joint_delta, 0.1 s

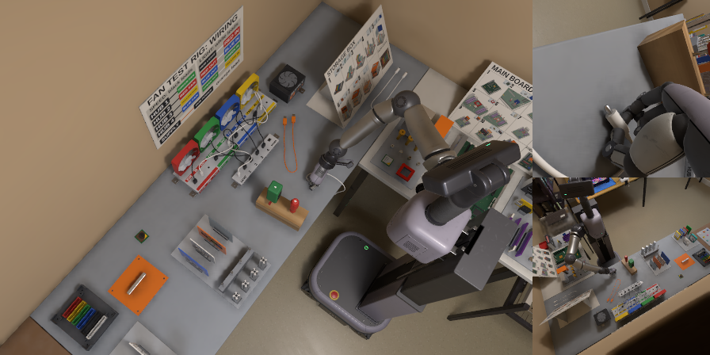R joints 93 37 41 100 -37 -12 -94, 431 -50 799, 22 2 -97, -13 99 -1, 0, tips 15 34 88, 15 51 90, 5 38 52, -8 37 47. Torso joints 826. Base. Camera 265 605 2443, 18 -32 -93, -80 -60 5

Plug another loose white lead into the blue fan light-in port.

Rt505524483i509471468m500500500r500500500 B500500500
